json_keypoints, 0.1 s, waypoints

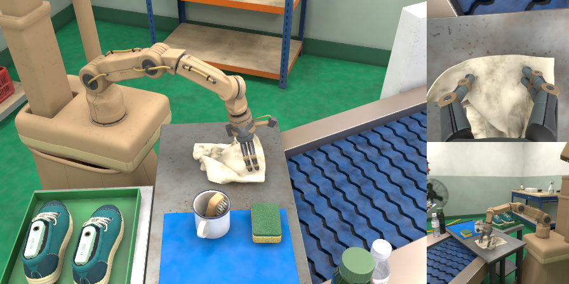R 534 -24 738, 24 6 -97, 37 -93 3, 76, tips 0 -46 123, 10 45 124, -10 45 124. Camera 806 -909 1586, -30 69 -65, 93 37 -3
{"arm": {"points": [505.7, -31.2, 854.2, 516.7, 20.5, 736.3, 551.8, -68.6, 739.5], "thumb": [0.0, -45.5, 122.6], "index": [9.7, 44.7, 123.5], "middle": [-9.7, 44.6, 123.6]}}

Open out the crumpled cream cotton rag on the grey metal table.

{"arm": {"points": [505.3, -31.7, 852.5, 516.5, 20.1, 734.6, 551.6, -69.4, 737.9], "thumb": [0.0, -45.7, 122.5], "index": [9.7, 45.1, 123.5], "middle": [-9.7, 45.0, 123.6]}}
